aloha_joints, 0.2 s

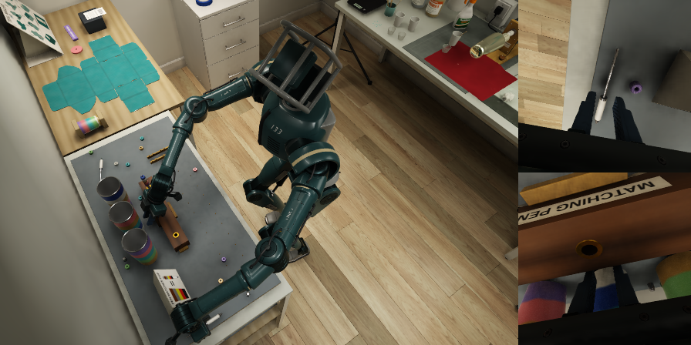R joints 89 -7 -114 48 -99 50 -130, 646 68 49, 49 13 -86, -26 97 0, 26. L joints 87 48 -106 38 -76 85 4, 534 511 54, -11 -4 -99, 26 -96 1, 26. Torso joints 359. Base. Camera 408 753 1287, -17 -51 -84, -95 32 -1
[1.525, 0.834, -1.843, 0.666, -1.326, 1.477, 0.076, 0.23, 1.547, -0.120, -1.991, 0.839, -1.725, 0.865, -2.266, 0.23, 0.359, 0.000, 0.000, 0.000]

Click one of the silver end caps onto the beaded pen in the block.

[1.525, 0.834, -1.843, 0.666, -1.325, 1.477, 0.075, 0.23, 1.516, -0.131, -2.002, 0.813, -1.737, 0.842, -2.269, 0.23, 0.360, 0.000, 0.000, 0.000]
